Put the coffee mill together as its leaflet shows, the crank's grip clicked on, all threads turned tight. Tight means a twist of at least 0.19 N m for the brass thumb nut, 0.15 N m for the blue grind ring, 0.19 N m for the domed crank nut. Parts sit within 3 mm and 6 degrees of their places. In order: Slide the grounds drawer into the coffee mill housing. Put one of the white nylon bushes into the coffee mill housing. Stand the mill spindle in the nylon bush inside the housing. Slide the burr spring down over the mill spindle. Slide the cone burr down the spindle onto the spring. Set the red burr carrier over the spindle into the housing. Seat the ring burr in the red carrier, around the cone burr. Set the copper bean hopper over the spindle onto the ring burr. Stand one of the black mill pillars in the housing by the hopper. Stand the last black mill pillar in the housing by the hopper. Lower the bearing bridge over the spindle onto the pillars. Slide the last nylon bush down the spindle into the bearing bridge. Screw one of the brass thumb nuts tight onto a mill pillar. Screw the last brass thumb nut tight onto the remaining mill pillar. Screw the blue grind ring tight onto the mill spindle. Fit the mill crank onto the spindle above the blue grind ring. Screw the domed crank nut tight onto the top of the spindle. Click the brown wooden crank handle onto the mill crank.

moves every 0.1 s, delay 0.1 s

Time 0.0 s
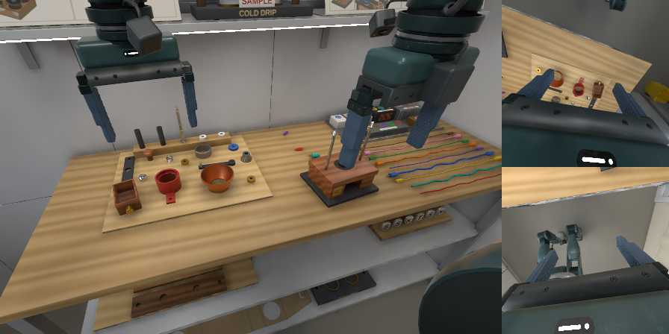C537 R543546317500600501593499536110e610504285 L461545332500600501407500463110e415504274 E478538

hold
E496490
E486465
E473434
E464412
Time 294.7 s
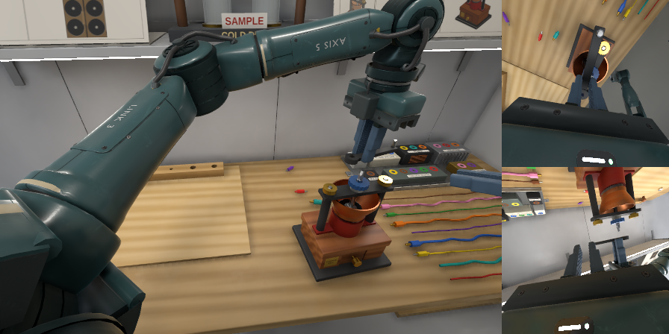C535 R588563329452537580414499449014e624550212 L553559343500600501532501405013e478523336 E535535

L513505495500513499500
L505509499
L501508500
L499504500
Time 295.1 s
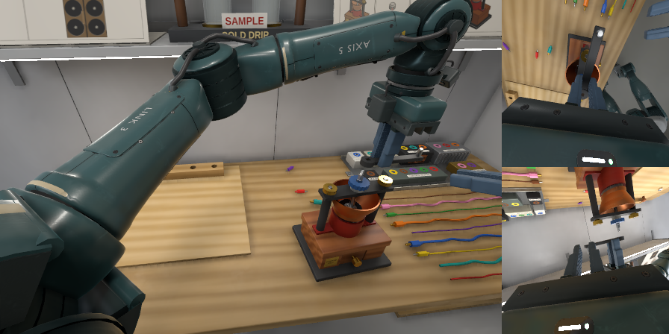C535 R588563329452537580414499449014e624550212 L558561341501600501516501401013e485524333 E535535

hold
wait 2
L500501500
L499502500
L499503500
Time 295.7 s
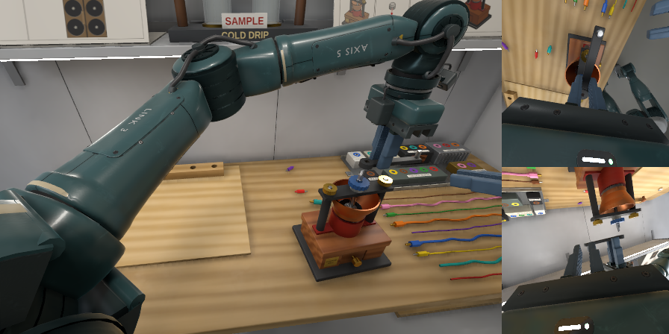C535 R589563329452537580414499449014e624550212 L558562341501600501516501401013e485524334 E535535

L499504500
L499505501
L499504501
L499504500
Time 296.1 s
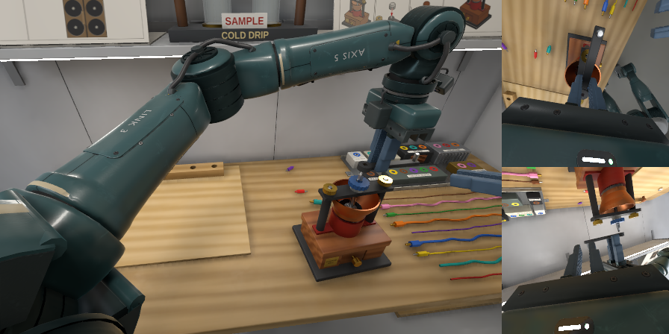C535 R589563329452537580414499449014e624550212 L557564341501600501516501401013e484525334 E535535

L499504500
L500505500
L500505500
L500506500
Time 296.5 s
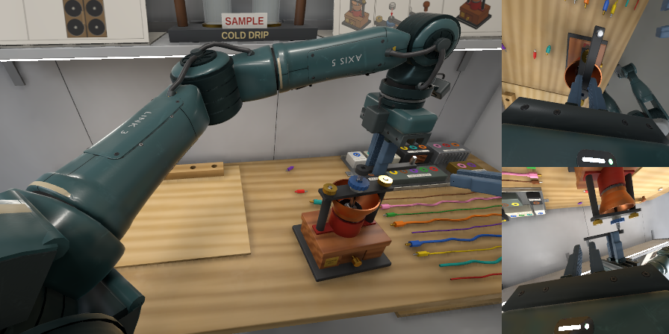C535 R589563329452537580414499449014e624550212 L557566341501600501516501401013e483526335 E535535

L500506500
L500505500
L500505500
L500505500
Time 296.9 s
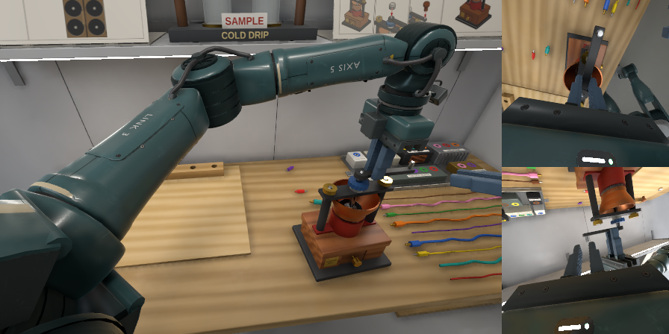C535 R589563329452537580414499449014e624550212 L557568341501600501516501401013e483528335 E535535

L500505500
L500504500
hold
L500500500
hold
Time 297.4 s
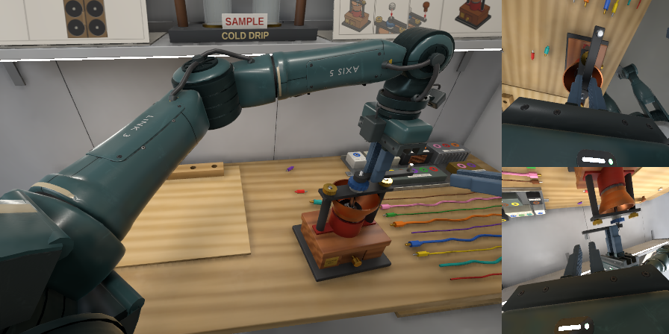C535 R589563330452537580414499449014e624550213 L557570341501600501516501401013e483528335 E535535

hold
hold
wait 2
L500500500500500500530
hold
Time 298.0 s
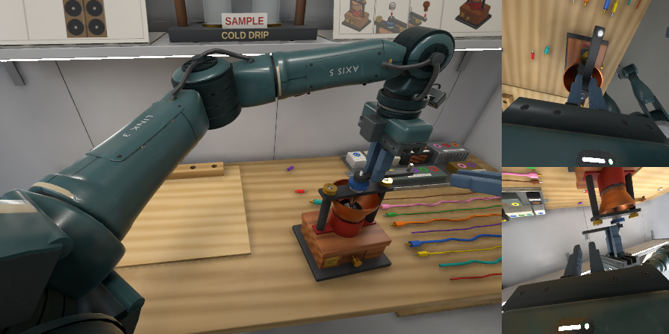C535 R589563329452537580414499449014e624550212 L557570341501600501516501401013e483528335 E535535

hold
hold
hold
hold
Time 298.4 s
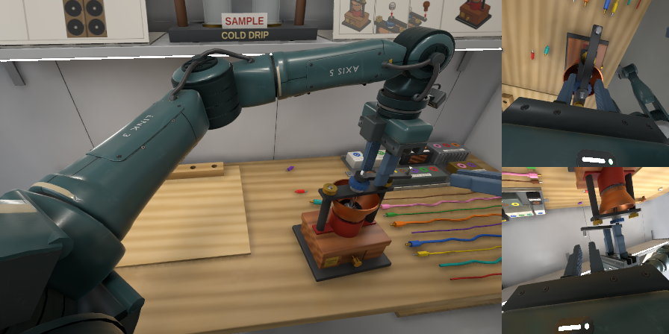C535 R589563329452537580414499449014e624550212 L557570341501600501516501401043e483528335 E535535

hold
L500496500
L500490500
L495485501
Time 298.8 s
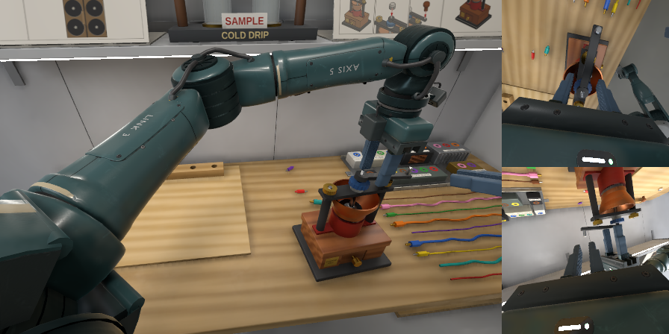C535 R589563329452537580414499449014e624550212 L557568341501600501516501401043e483528335 E535535

L487484502
L472490506500499500500
L455499509500498500500
L442506510500498500500
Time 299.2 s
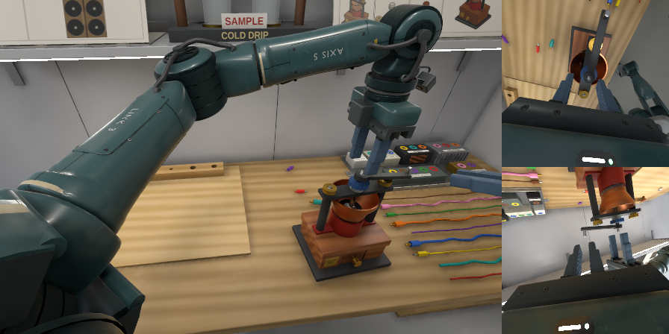C535 R588563329452537580414499449014e623550213 L549563343501600501517501402043e478525337 E535535

L437508511500498500500
L436510511499498501500
L436513511499497501500
L437517511
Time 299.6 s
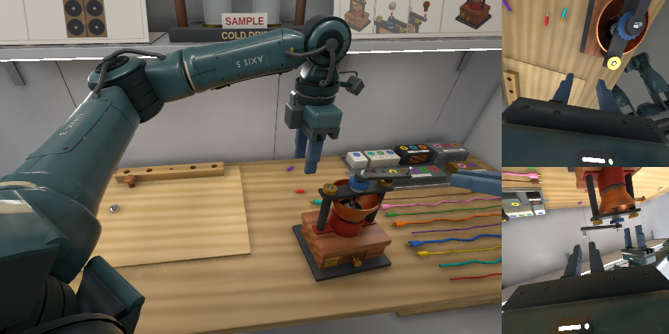C535 R589563329452537580414499449014e624550212 L518568348501600501521501402043e445531341 E535535

L437521511499498501500
L438523510499497501500
L439524510500497500500
L439523511500498500500
